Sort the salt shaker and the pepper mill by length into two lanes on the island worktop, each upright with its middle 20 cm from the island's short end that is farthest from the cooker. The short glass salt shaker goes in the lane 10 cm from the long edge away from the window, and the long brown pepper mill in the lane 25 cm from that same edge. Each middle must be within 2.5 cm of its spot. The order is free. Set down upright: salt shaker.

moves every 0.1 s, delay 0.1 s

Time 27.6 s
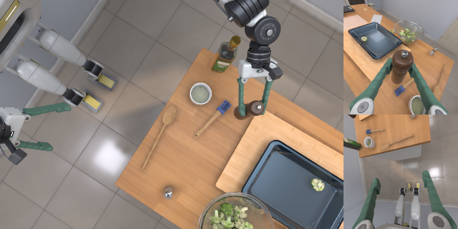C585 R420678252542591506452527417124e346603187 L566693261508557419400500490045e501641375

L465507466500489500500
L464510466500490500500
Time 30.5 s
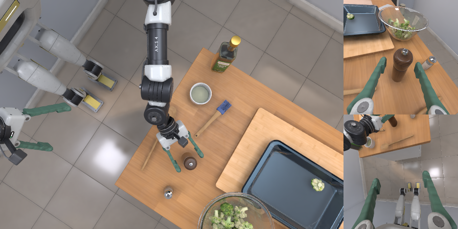C585 R420678252542591506452527417124e347603187 L520724221544557430415500447084e493657347

L482471528
L482468529
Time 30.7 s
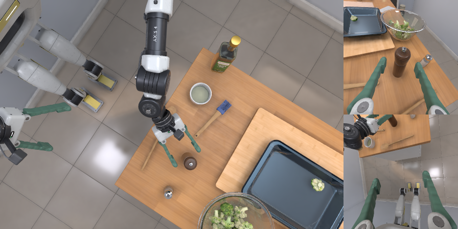C585 R420678252542591506452527417124e346603187 L516719227544557430415500447084e496653352

L483467527
L486469523
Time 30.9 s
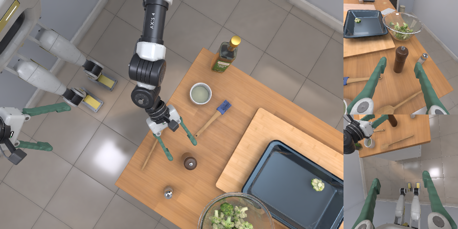C585 R419678252542591506452527417124e346603187 L512711233544557430415500447084e497648358

L489474518
L494485510
